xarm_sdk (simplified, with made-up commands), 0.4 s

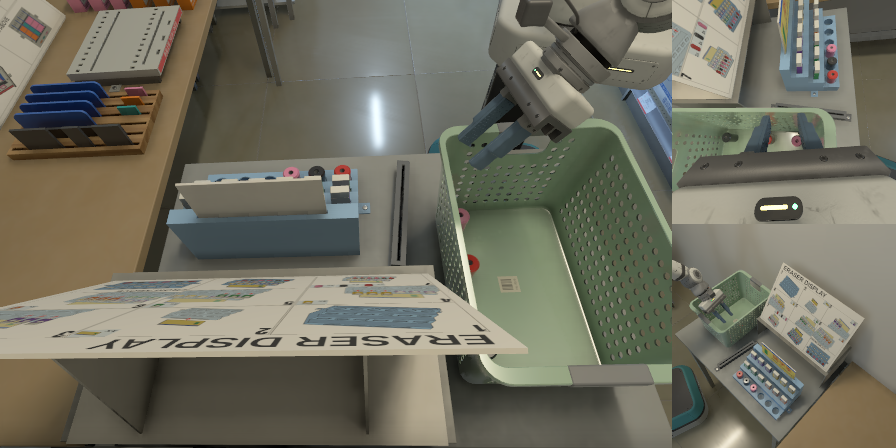R 564 -128 1032, 36 -53 -77, -89 -44 -12, 37. Camera 931 -164 1427, -45 -22 -86, -32 94 -7
arm.set_servo_cartesian([564.1, -128.4, 1031.5, -171.5, -39.2, -69.3])
arm.set_gripper_position(286)

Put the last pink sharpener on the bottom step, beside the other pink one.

arm.set_servo_cartesian([569.9, -101.3, 975.2, -173.9, -33.3, -85.0])
